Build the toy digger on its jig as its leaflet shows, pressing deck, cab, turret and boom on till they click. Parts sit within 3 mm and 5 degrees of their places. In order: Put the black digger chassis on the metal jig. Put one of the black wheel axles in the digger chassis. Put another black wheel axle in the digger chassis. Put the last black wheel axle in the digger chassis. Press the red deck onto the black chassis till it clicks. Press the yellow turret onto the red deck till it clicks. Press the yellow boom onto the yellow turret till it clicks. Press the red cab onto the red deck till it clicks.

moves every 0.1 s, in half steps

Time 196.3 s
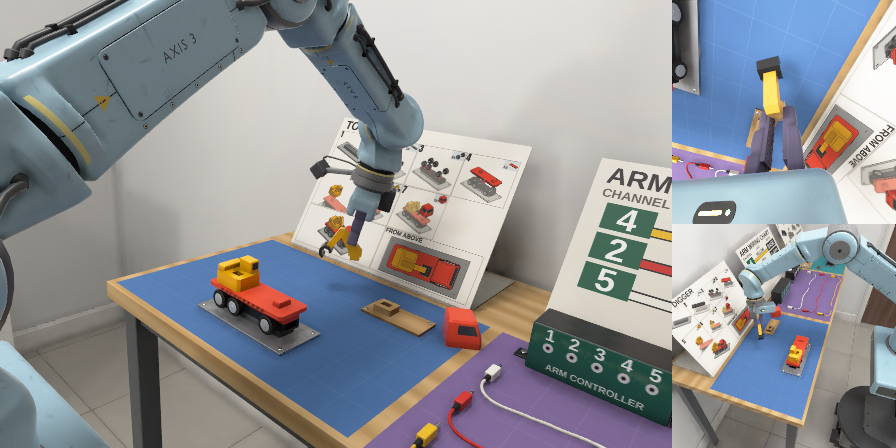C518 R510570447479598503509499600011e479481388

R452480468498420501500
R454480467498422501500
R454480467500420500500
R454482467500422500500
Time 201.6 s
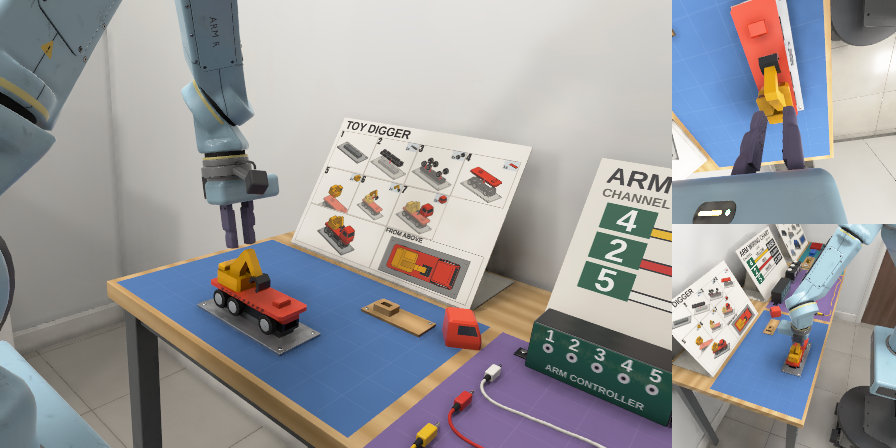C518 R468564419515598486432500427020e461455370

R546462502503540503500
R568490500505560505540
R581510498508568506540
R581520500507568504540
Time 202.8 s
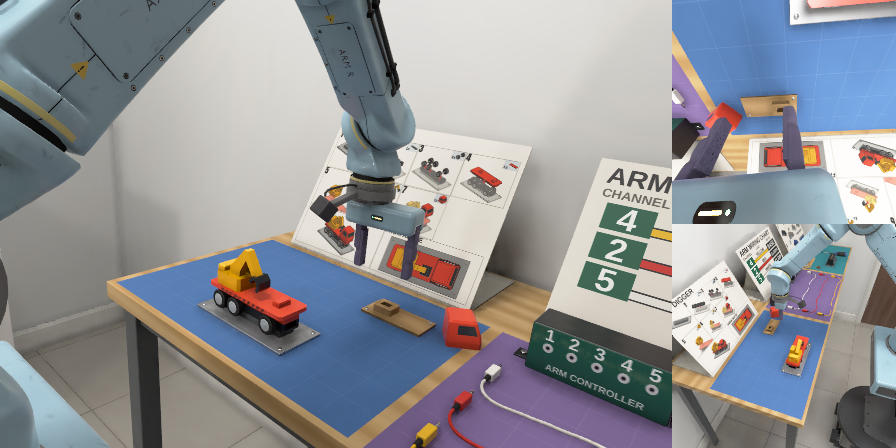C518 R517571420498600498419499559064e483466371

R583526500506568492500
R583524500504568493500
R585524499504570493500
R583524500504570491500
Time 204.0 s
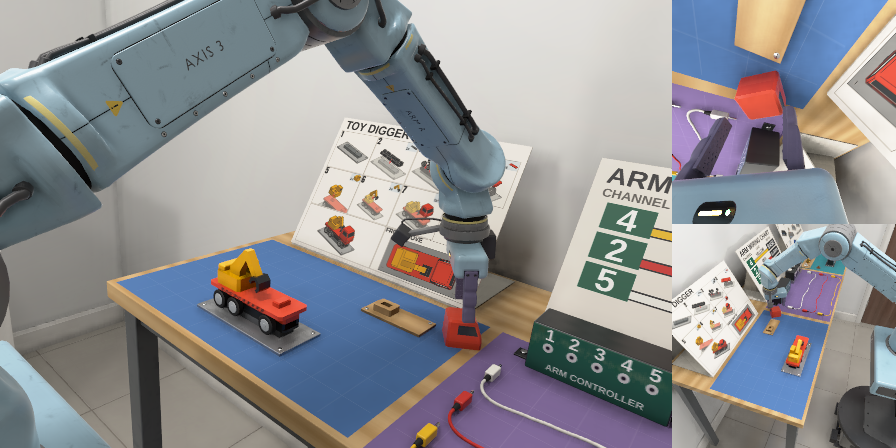C518 R552581420510599499510500600064e492485382

R498498501
R497500503
R499516502
R502536501
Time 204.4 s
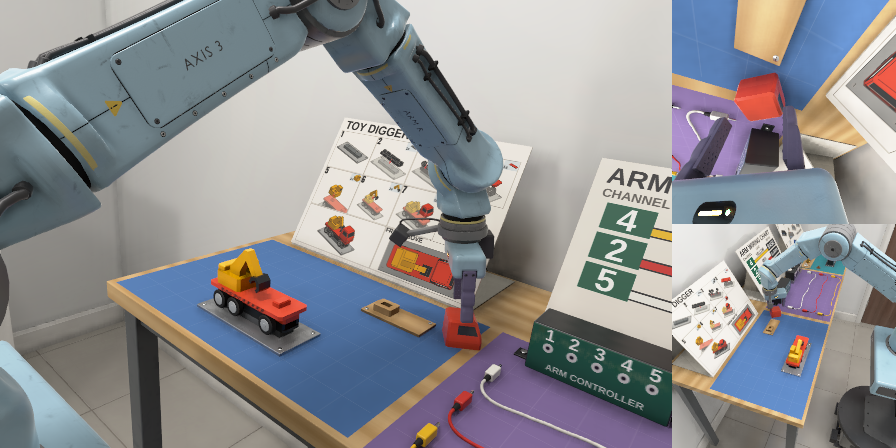C518 R552582420510599499510500600064e492486382

R506546498
R506546498
R503536497
R501524498
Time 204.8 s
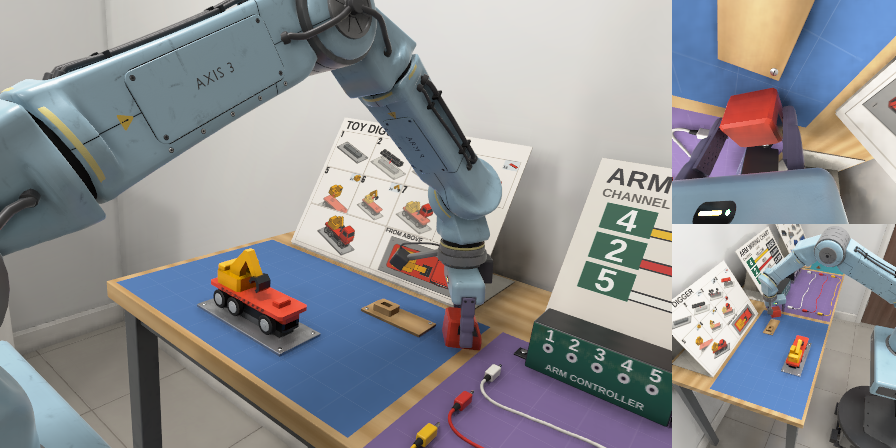C518 R553592420510599499510500600064e495492384

hold
hold
R500500500500500500460
R500500500500500500460
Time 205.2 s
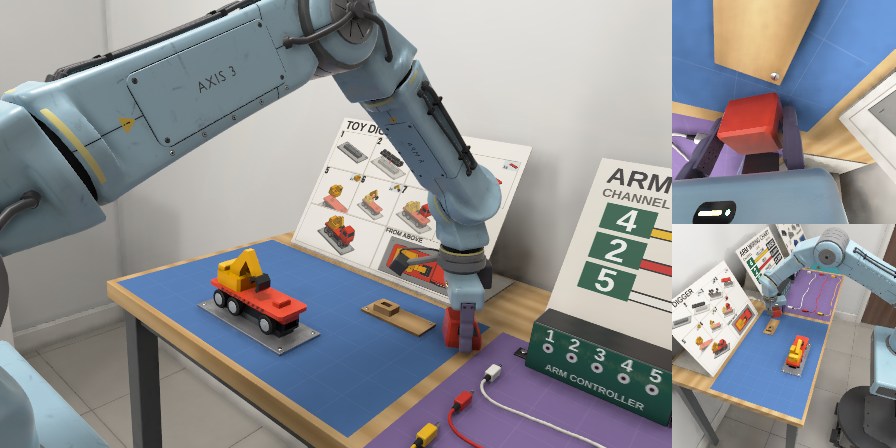C518 R553593420510599499510500600062e495492384

R500500500500500500460
R500500500500500500460
R500500500500500500490
R500500500500500500490
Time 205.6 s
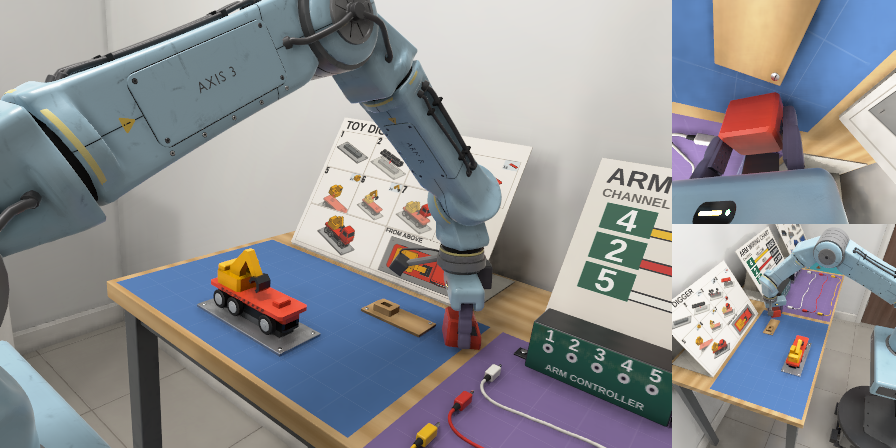C518 R553593420510599499510500600051e495492384

R500496500500500500490
R500478500
R500460500
R500454500
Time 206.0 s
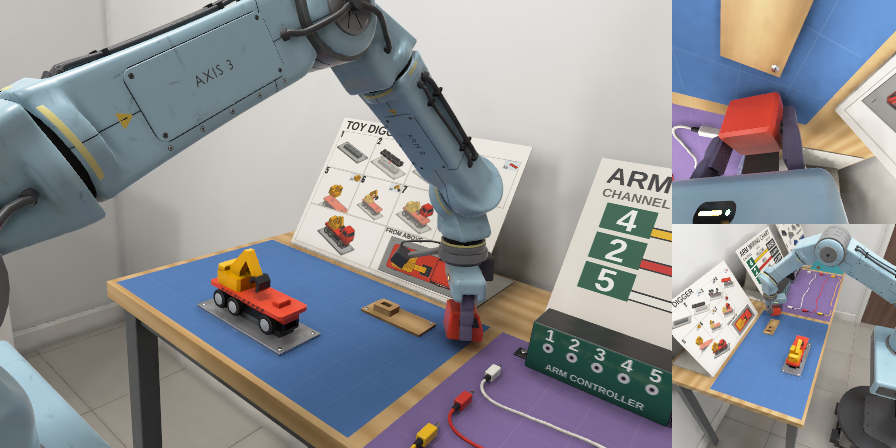C518 R553588420510599499510500600051e494490383

R500460500
R500476500
hold
R500500500
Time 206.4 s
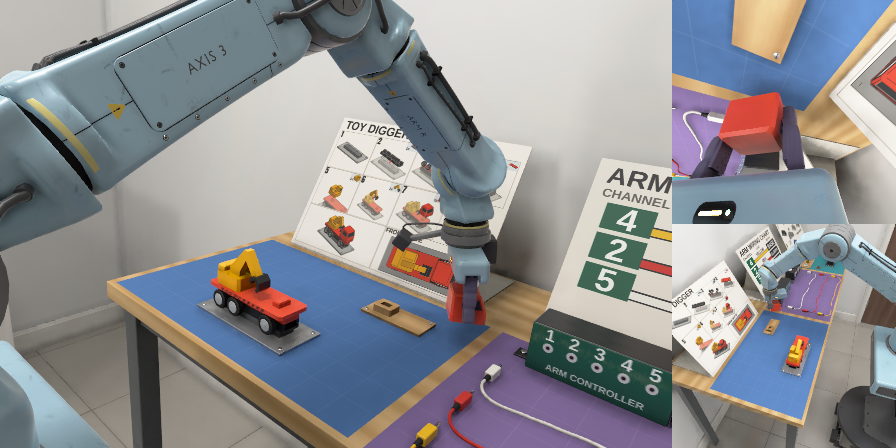C518 R553583420510599499510500600051e493486382

hold
R498498499
R481496497500506500500
R460494497500512500500
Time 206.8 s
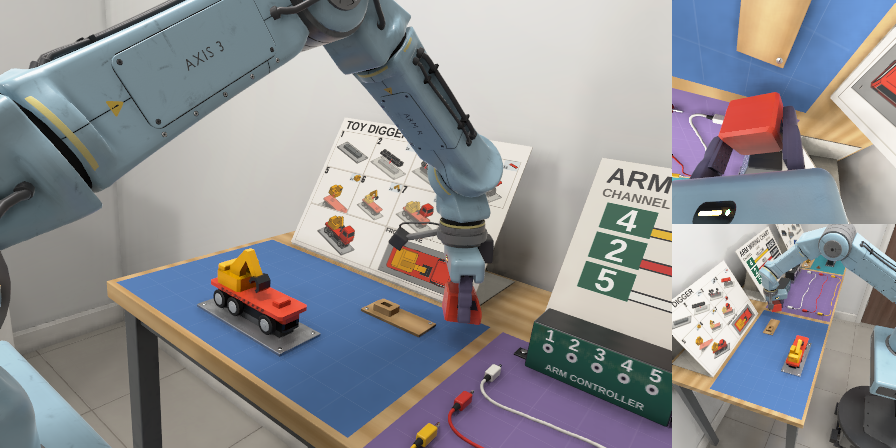C518 R550583419510599499513500599051e492485382

R434488493500518500500
R414486490500524500500
R401484488500528500500
R397484489500530500500
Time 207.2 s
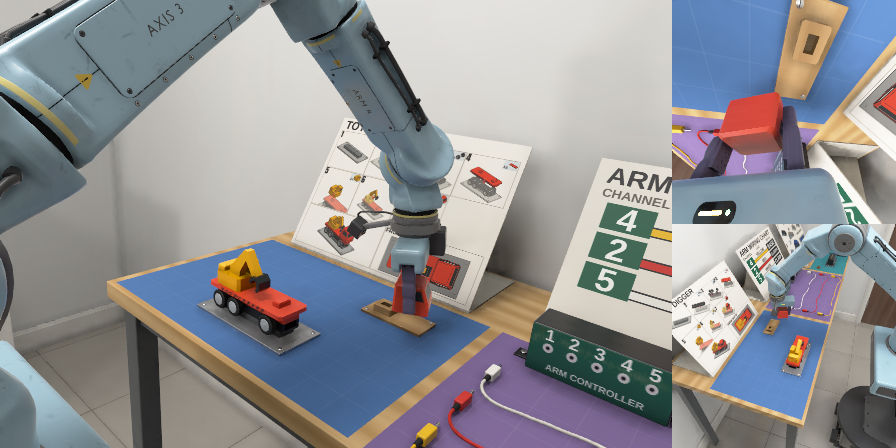C518 R532580417510599497531499595051e479476384

R395482488500530500500
R393482488498530501500
R395484489498528501500
R397486489500528500500e428466493
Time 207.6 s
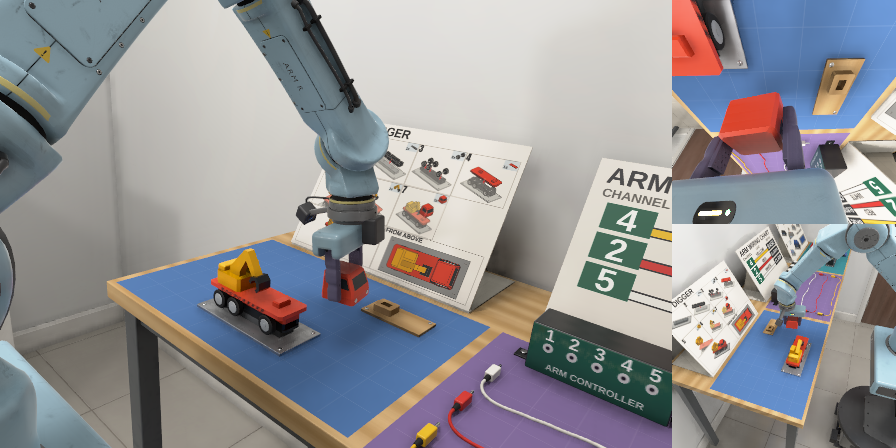C518 R509576414509599495551500586051e462467384

R402488490500528500500
R410492490500526500500
R432502494500518500500
R459510495500512500500
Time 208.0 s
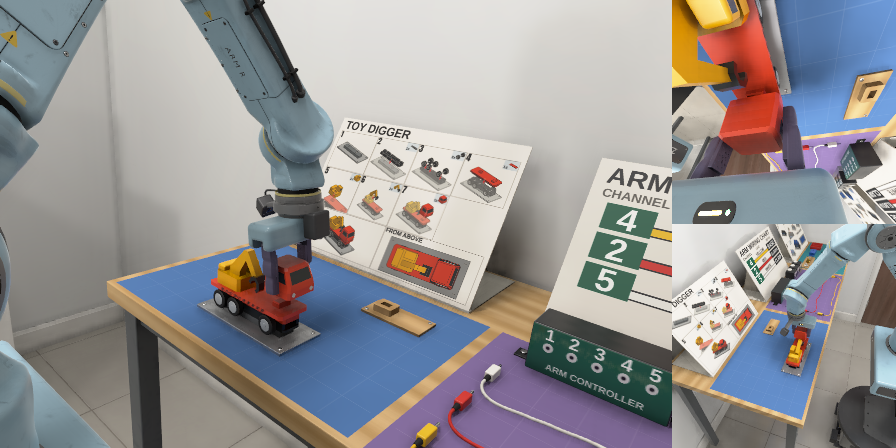C518 R492575412509599494564499577051e448462383

R483508498
hold
R500500500
hold
R500502500
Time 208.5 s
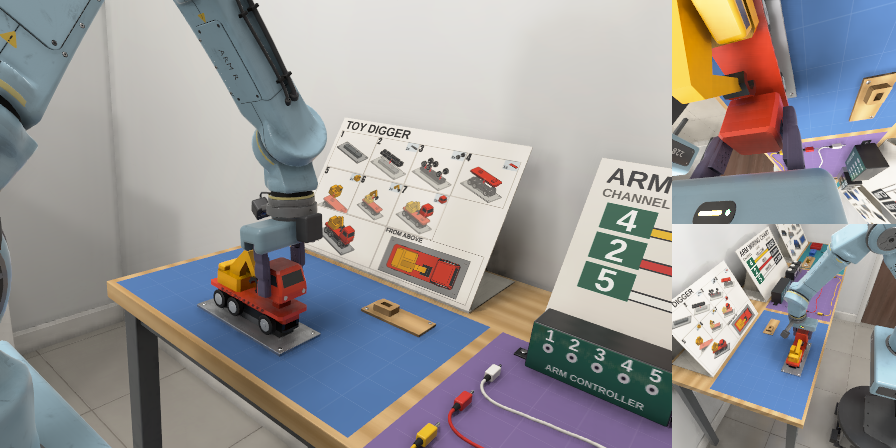C518 R490576412509599494565499576051e447462383

R502510501
R502520501
R501522502498500501500
R498520501
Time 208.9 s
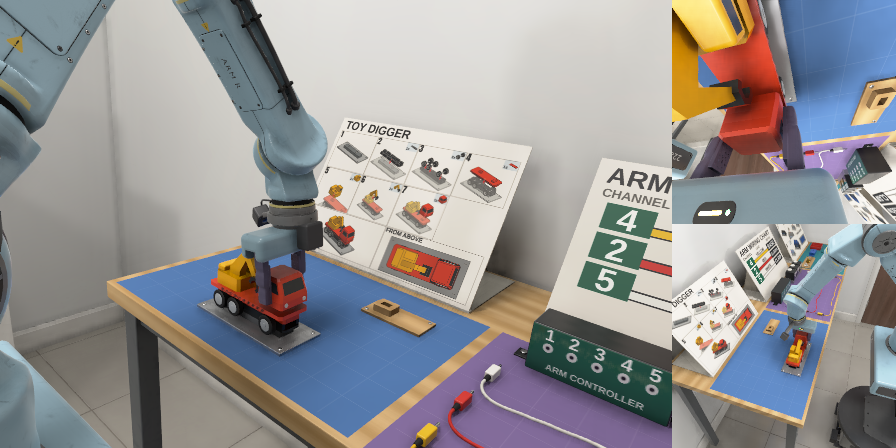C518 R491580412508599493566500576051e448464385

R500518500
R500516500
R500512500
hold
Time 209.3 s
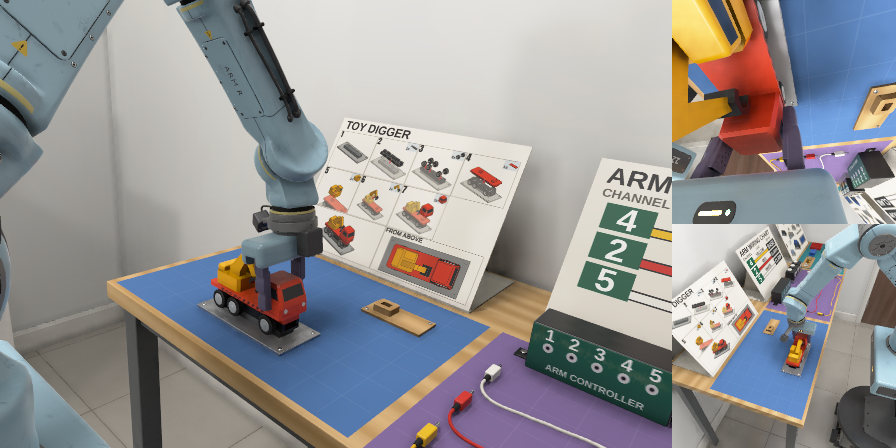C518 R491581412508599493565501576051e449466386

R500506500
R500502500
R500498500
R500494500
hold
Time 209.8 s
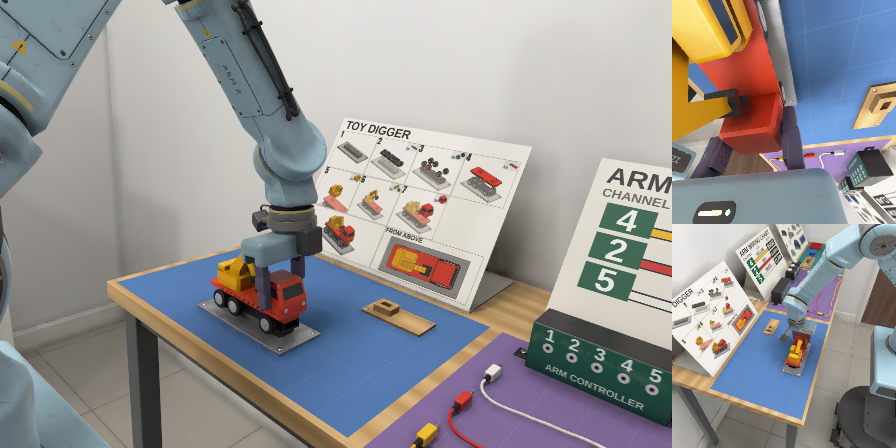C518 R490581412509599493565500576051e448465386

hold
hold
R500502500
R500506500
hold
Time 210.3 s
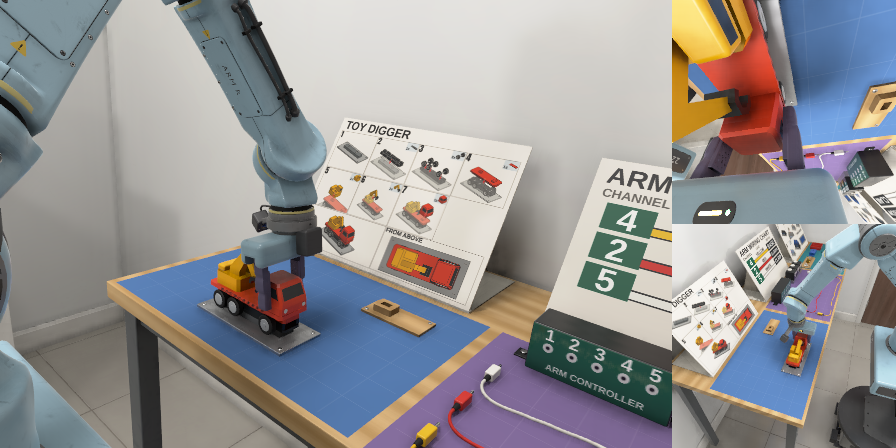C518 R490581412508599493565500576051e448465386

R500502500500500500515
R500502500500500500508
hold
hold
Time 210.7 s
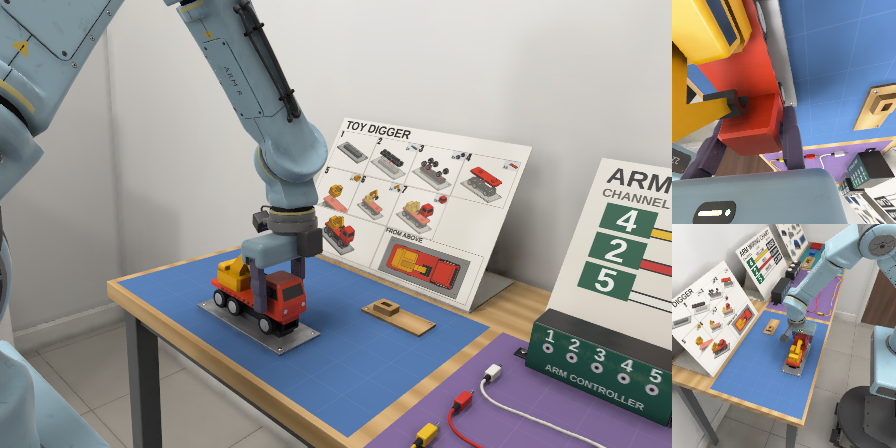C518 R491582413508599493565500576059e449466386

hold
R502502501
R503498503
R501478504
R497456505
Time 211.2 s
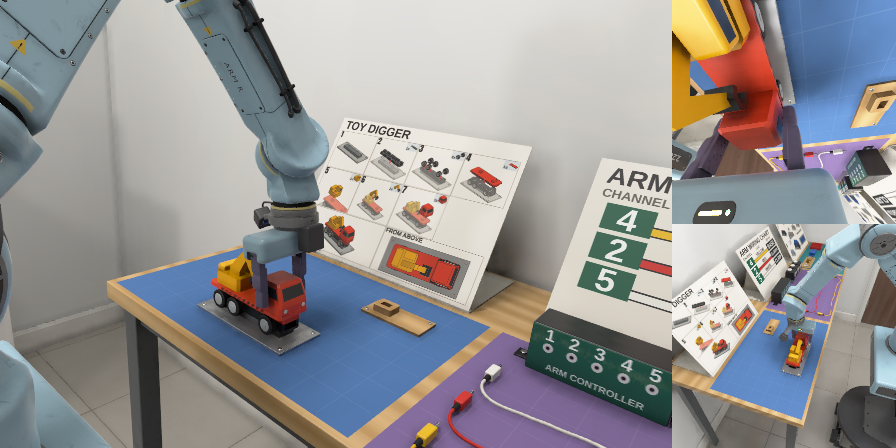C518 R491579413508599493566500576059e448465386

R491442507502500501500
R489436511503500503500
R482422517506500507500
R472412526509500510513
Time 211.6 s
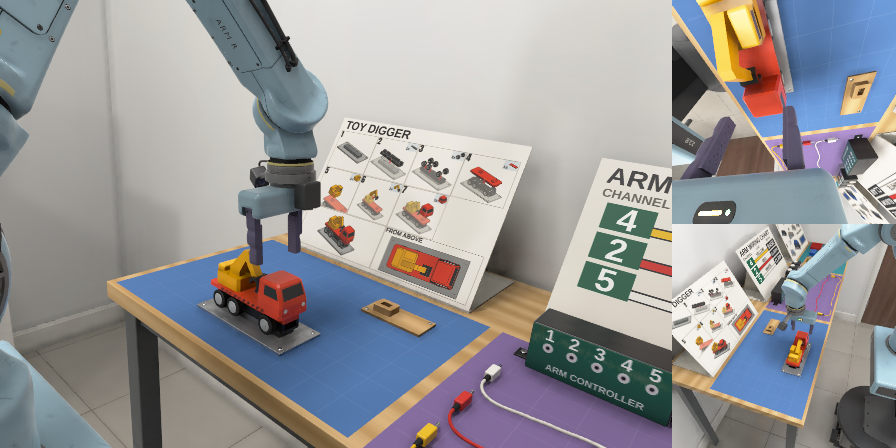C518 R487563416504600496565500576059e445457378

R475424521509500510500
R483448515506500507500
R492474508
R497492503
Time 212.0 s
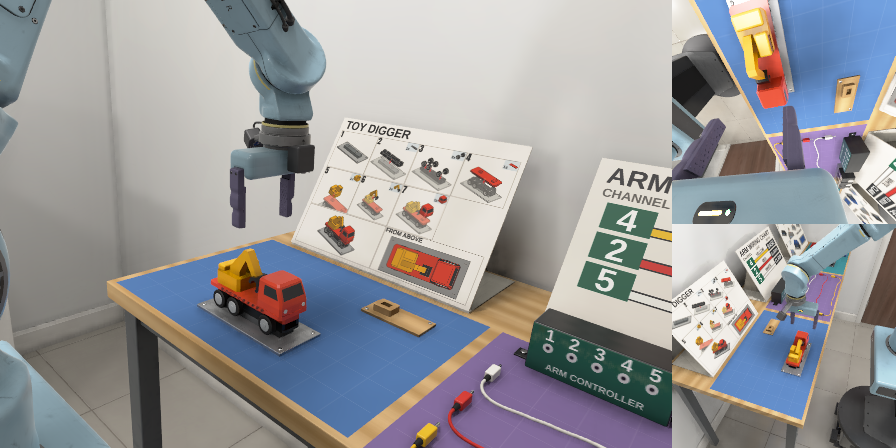C518 R484553419500600500565500576072e443452371

hold
R500500500
hold
hold
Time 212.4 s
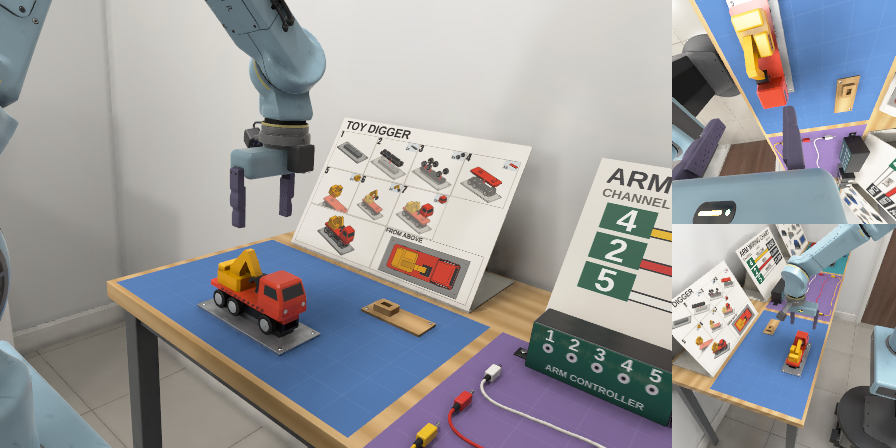C518 R484553419500600500566500576072e443452371

hold
hold
hold
hold
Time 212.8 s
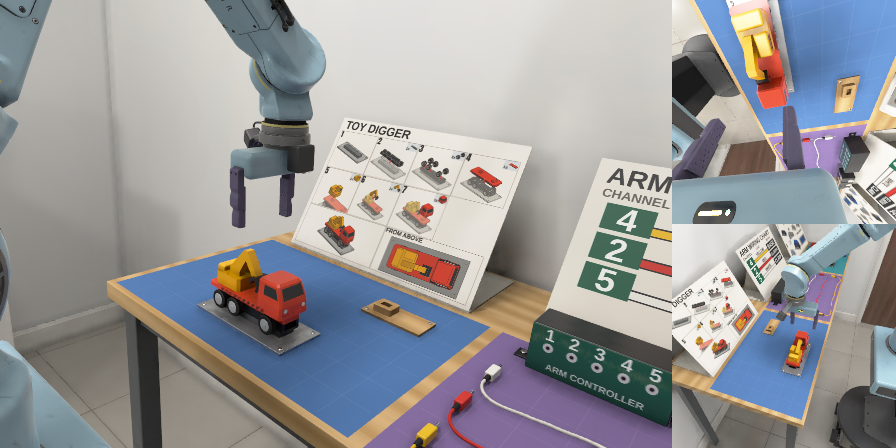C518 R484553419500600500565500576072e443452371

done
